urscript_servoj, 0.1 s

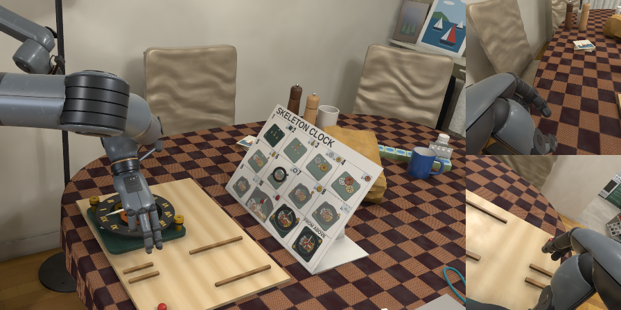R joints 84 77 -103 114 -110 94 -18, 428 -317 90, 11 -4 -99, -22 -97 1, 96, tips 17 -13 122, 29 106 124, 6 106 125, -13 40 66. L joints 75 94 -83 131 -127 46 -65, 496 167 175, 18 -51 -84, -87 -48 10, 13, tips 16 -26 123, 25 -67 125, 6 -43 74, -13 -40 67. Torso joints 618. Base. Camera -12 -1092 736, 59 68 -44, 79 -61 11
servoj([1.4704, 1.3379, -1.8009, 1.9930, -1.9118, 1.6380, -0.3112]) # right
rq_move(0) # right
set_thumb([0.017, -0.013, 0.122]) # right
set_index([0.029, 0.106, 0.124]) # right
set_middle([0.006, 0.106, 0.125]) # right
set_ring([-0.013, 0.040, 0.066]) # right
servoj([1.3082, 1.6368, -1.4402, 2.2840, -2.2106, 0.8072, -1.1329]) # left
rq_move(221) # left
set_thumb([0.016, -0.026, 0.123]) # left
set_index([0.025, -0.067, 0.125]) # left
set_middle([0.006, -0.043, 0.074]) # left
set_ring([-0.013, -0.040, 0.067]) # left
set_torso([0.618])
set_base([0.000, 0.000, 0.0000])

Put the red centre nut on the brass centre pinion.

servoj([1.4713, 1.3531, -1.8055, 2.0038, -1.9257, 1.6292, -0.3287]) # right
rq_move(35) # right
set_thumb([0.017, -0.002, 0.124]) # right
set_index([0.028, 0.094, 0.125]) # right
set_middle([0.006, 0.095, 0.125]) # right
rq_move(219) # left
set_middle([0.006, -0.043, 0.075]) # left
set_base([0.000, 0.000, 0.0004])
